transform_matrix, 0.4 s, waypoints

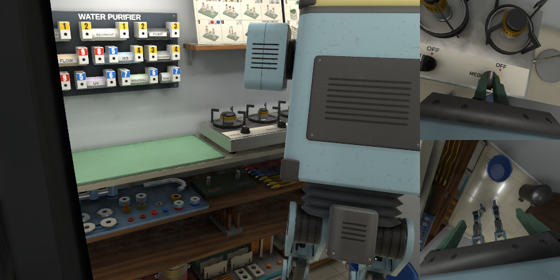R 310 -98 1053, 0 0 -100, 0 -100 0, 110. L 602 113 904, 29 29 -91, 70 -71 0, 13. Base. Camera -974 118 1287, 91 27 -33, 28 -96 1
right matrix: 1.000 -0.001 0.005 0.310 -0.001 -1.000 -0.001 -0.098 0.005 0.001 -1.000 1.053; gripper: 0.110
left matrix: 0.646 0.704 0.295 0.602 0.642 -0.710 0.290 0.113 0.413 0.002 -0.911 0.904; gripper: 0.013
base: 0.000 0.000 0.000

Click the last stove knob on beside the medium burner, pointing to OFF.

left matrix: 0.653 0.694 0.303 0.603 0.631 -0.720 0.289 0.113 0.419 0.003 -0.908 0.900; gripper: 0.000
